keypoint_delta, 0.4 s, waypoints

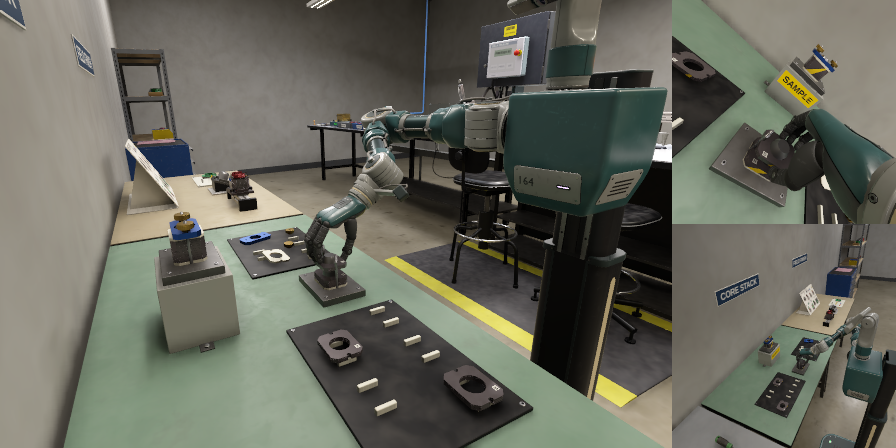R -22 323 766, -20 98 -8, -86 -21 -46, 46, tips 15 16 124, 21 76 125, 4 78 126, -13 72 121, -27 73 109. Base. Camera 390, -1 31 95, 100 3 0

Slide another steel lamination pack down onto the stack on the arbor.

R501517500486497493512503507t501513498i500493499m500493498r500501500l500500500 B500500500
